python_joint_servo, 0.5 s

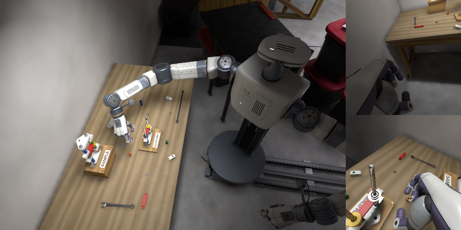R joints 73 49 -61 53 110 -83 -38, 626 -355 116, -28 23 -93, 69 72 -3, 20, tips 17 23 107, 17 71 108, 7 44 74, -10 40 66, -21 39 59. L joints 67 95 -71 119 112 -47 -2, 430 338 139, -11 -33 -94, -92 39 -3, 16, tips 18 -26 107, 17 -68 108, 6 -44 74, -10 -40 66, -21 -39 59. Torso joints 607. Base. Camera 822 240 1157, -35 -43 -83, -74 67 -4
right.servo_j([1.278, 0.853, -1.066, 0.931, 1.916, -1.454, -0.665])
right.gripper.move(0.020)
right.move_thumb(0.017, 0.023, 0.107)
right.move_index(0.017, 0.071, 0.108)
right.move_middle(0.007, 0.044, 0.074)
right.move_ring(-0.010, 0.040, 0.066)
right.move_little(-0.021, 0.039, 0.059)
left.servo_j([1.167, 1.666, -1.239, 2.070, 1.948, -0.817, -0.038])
left.gripper.move(0.016)
left.move_thumb(0.018, -0.026, 0.107)
left.move_index(0.017, -0.068, 0.108)
left.move_middle(0.006, -0.044, 0.074)
left.move_ring(-0.010, -0.040, 0.066)
left.move_little(-0.021, -0.039, 0.059)
torso.move(0.607)
base.move(0.000, 0.000, 0.000)

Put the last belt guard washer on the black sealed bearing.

right.servo_j([1.225, 0.949, -1.095, 1.008, 1.870, -1.171, -0.396])
right.move_thumb(0.016, 0.023, 0.107)
right.move_index(0.016, 0.071, 0.108)
right.move_middle(0.007, 0.044, 0.073)
left.servo_j([1.166, 1.665, -1.239, 2.070, 1.947, -0.816, -0.038])
left.gripper.move(0.015)
left.move_thumb(0.018, -0.025, 0.107)
left.move_index(0.018, -0.068, 0.108)
left.move_middle(0.006, -0.044, 0.073)
